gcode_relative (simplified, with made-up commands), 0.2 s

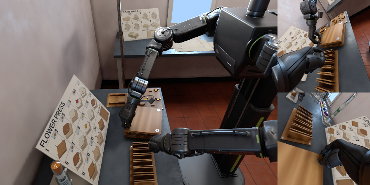R 570 115 72, 6 -5 -100, 60 80 0, 5, tips 11 31 104, 20 46 105, 6 51 106, -8 36 47, -19 35 43. L 454 311 123, 0 0 -100, -54 84 0, 0, tips 28 -66 79, 24 -93 101, 4 -33 54, -8 -32 50, -18 -31 46. Base. Camera 564 719 736, -6 -79 -61, -100 8 0

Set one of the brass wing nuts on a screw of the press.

T1 G91 G1 X0.7 Y0.2 Z0.1 A0.0 B-0.4 C-17.4 S0.0
T1 M100 (thumb) 0.4 1.7 -0.6
